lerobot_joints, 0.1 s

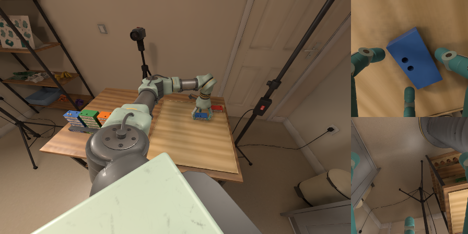R joints 106 56 -69 134 -111 137 122, 312 -248 295, 0 0 -100, 0 100 0, 142, tips 0 -82 147, 71 41 147, -71 41 147. L joints 69 57 -73 82 -134 106 41, 522 422 37, 0 0 -100, 63 78 0, 78, tips 0 48 146, 40 -23 146, -40 -23 146. Torso joints 339. Base. Head 55 45. Camera 72 67 576, 40 58 -71, 82 -57 0
{"right_j1.pos": 105.9, "right_j2.pos": 56.3, "right_j3.pos": -69.1, "right_j4.pos": 133.7, "right_j5.pos": -110.6, "right_j6.pos": 136.8, "right_j7.pos": 122.2, "right_grip.pos": 100, "right_thumb_x.pos": 0.0, "right_thumb_y.pos": -81.8, "right_thumb_z.pos": 146.7, "right_index_x.pos": 70.7, "right_index_y.pos": 40.8, "right_index_z.pos": 146.7, "right_middle_x.pos": -70.7, "right_middle_y.pos": 40.8, "right_middle_z.pos": 146.7, "left_j1.pos": 69.2, "left_j2.pos": 57.1, "left_j3.pos": -73.2, "left_j4.pos": 82.3, "left_j5.pos": -134.4, "left_j6.pos": 105.8, "left_j7.pos": 41.4, "left_grip.pos": 55, "left_thumb_x.pos": 0.0, "left_thumb_y.pos": 48.1, "left_thumb_z.pos": 146.3, "left_index_x.pos": 40.5, "left_index_y.pos": -23.4, "left_index_z.pos": 146.4, "left_middle_x.pos": -40.2, "left_middle_y.pos": -23.1, "left_middle_z.pos": 146.1, "t1.pos": 338.7, "forward.pos": 0.0, "left.pos": 0.0, "turn_left.pos": 0.0, "pan.pos": 55.0, "tilt.pos": 45.0}

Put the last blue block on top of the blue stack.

{"right_j1.pos": 105.9, "right_j2.pos": 56.3, "right_j3.pos": -69.1, "right_j4.pos": 133.7, "right_j5.pos": -110.6, "right_j6.pos": 136.8, "right_j7.pos": 122.2, "right_grip.pos": 100, "right_thumb_x.pos": 0.0, "right_thumb_y.pos": -81.8, "right_thumb_z.pos": 146.7, "right_index_x.pos": 70.7, "right_index_y.pos": 40.8, "right_index_z.pos": 146.8, "right_middle_x.pos": -70.7, "right_middle_y.pos": 40.8, "right_middle_z.pos": 146.8, "left_j1.pos": 68.1, "left_j2.pos": 56.8, "left_j3.pos": -72.9, "left_j4.pos": 81.8, "left_j5.pos": -134.4, "left_j6.pos": 104.5, "left_j7.pos": 41.8, "left_grip.pos": 55, "left_thumb_x.pos": 0.0, "left_thumb_y.pos": 46.8, "left_thumb_z.pos": 146.1, "left_index_x.pos": 41.2, "left_index_y.pos": -23.3, "left_index_z.pos": 146.4, "left_middle_x.pos": -41.1, "left_middle_y.pos": -23.1, "left_middle_z.pos": 146.1, "t1.pos": 338.7, "forward.pos": -0.1, "left.pos": 0.1, "turn_left.pos": 0.0, "pan.pos": 55.0, "tilt.pos": 45.0}
